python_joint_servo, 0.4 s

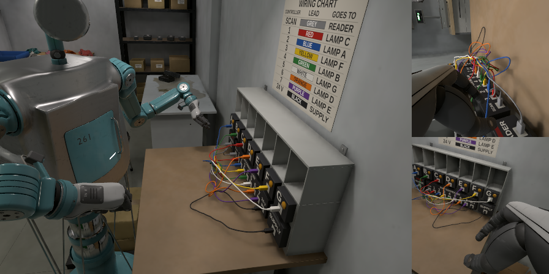R joints -25 103 21 130 125 -30 -1, 359 -202 288, -23 46 -86, 83 56 8, 16, tips 16 25 125, 15 69 126, 7 44 74. L joints -14 28 65 99 87 -92 -124, 296 565 157, 69 24 -68, -33 94 0, 16, tips 16 -25 124, 15 -69 125, 6 -43 74. Torso joints 357. Base. Camera 691 -535 692, -31 83 -46, 93 36 3
right.servo_j([-0.436, 1.806, 0.360, 2.269, 2.174, -0.529, -0.011])
right.gripper.move(0.016)
right.move_thumb(0.016, 0.025, 0.125)
right.move_index(0.015, 0.069, 0.126)
right.move_middle(0.007, 0.044, 0.074)
left.servo_j([-0.250, 0.496, 1.128, 1.733, 1.526, -1.613, -2.171])
left.gripper.move(0.016)
left.move_thumb(0.016, -0.025, 0.124)
left.move_index(0.015, -0.069, 0.125)
left.move_middle(0.006, -0.043, 0.074)
torso.move(0.357)
base.move(0.000, 0.000, 0.000)

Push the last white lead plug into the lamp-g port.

right.servo_j([-0.435, 1.804, 0.360, 2.269, 2.174, -0.532, -0.013])
right.move_thumb(0.015, 0.025, 0.125)
right.move_middle(0.007, 0.043, 0.074)
left.servo_j([-0.082, 0.582, 0.986, 1.326, 1.453, -1.474, -2.422])
left.move_thumb(0.015, -0.025, 0.124)
left.move_middle(0.006, -0.044, 0.074)
